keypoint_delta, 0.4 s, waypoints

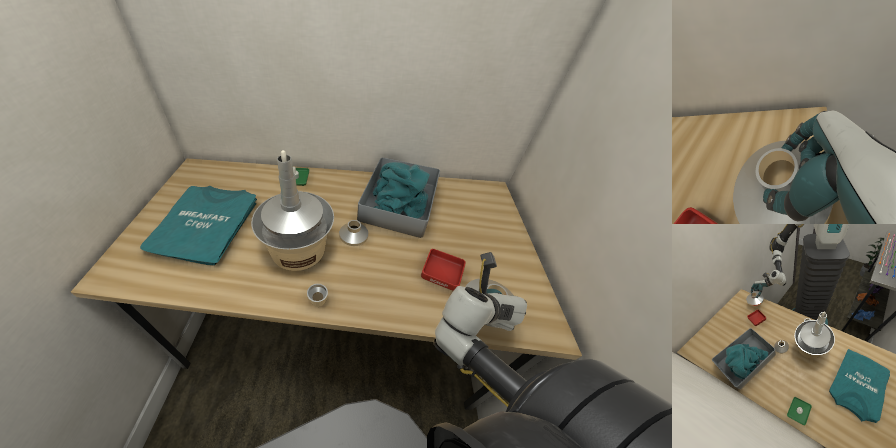R 401 648 378, 23 71 67, 94 2 -35, 28, tips 15 17 124, 15 75 125, 6 46 63, -10 43 56, -22 42 51. Base. Head -23 46. Camera 750, 0 72 70, 100 0 0

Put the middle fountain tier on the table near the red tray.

R509548498520500493491500501t502522495i503478494m500500500r500500500l500500500 B500500500 E500500
